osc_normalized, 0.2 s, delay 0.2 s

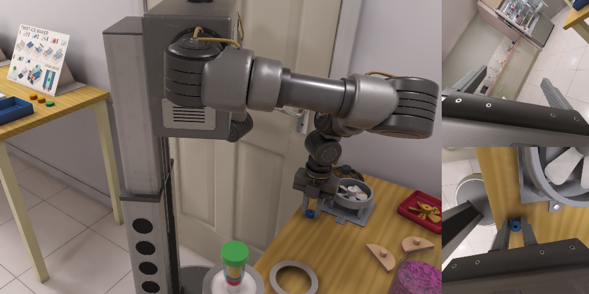R 365 -87 18, 0 0 -100, 92 -39 0, 23. L -279 237 212, -87 -50 -2, -15 30 -94, 110. Base. Camera 168 -881 679, -6 86 -51, 100 8 1

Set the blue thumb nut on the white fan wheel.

[0.026, 0.030, 0.170, 0.002, -0.003, 0.374, 1.00, 0.000, 0.000, 0.000, 0.000, 0.000, 0.000, -1.00, 0.000, 0.000, 0.000]
